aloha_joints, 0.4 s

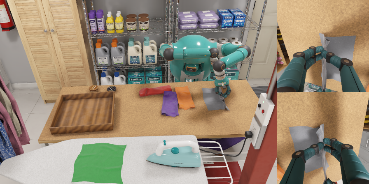R joints 140 30 -77 89 111 -77 0, 425 156 104, 0 26 -97, 0 97 26, 0, tips 0 -6 142, 12 8 145, -12 9 145. L joints 141 49 -97 69 -75 102 -43, 606 165 103, 0 27 -96, 1 -96 -27, 0, tips 0 4 142, 12 -6 144, -12 -6 144. Torso joints 334. Base. Camera 1969 -216 1102, -81 -12 -58, -11 99 -5
[2.460, 0.850, -1.686, 1.210, -1.312, 1.772, -0.747, 0.00, 0.000, 0.004, 0.142, 0.012, -0.006, 0.144, -0.012, -0.006, 0.144, 2.443, 0.530, -1.337, 1.552, 1.934, -1.352, 0.001, 0.00, 0.000, -0.006, 0.142, 0.012, 0.008, 0.145, -0.012, 0.009, 0.145, 0.334, 0.000, 0.000, 0.000]

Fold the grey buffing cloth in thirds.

[2.458, 0.667, -1.720, 1.102, -1.347, 1.824, -0.699, 0.00, 0.000, -0.009, 0.134, 0.012, 0.006, 0.138, -0.012, 0.005, 0.139, 2.341, 0.729, -1.314, 1.789, 1.885, -1.218, 0.019, 0.00, 0.000, 0.009, 0.134, 0.012, -0.005, 0.139, -0.012, -0.005, 0.138, 0.335, 0.000, 0.000, 0.000]
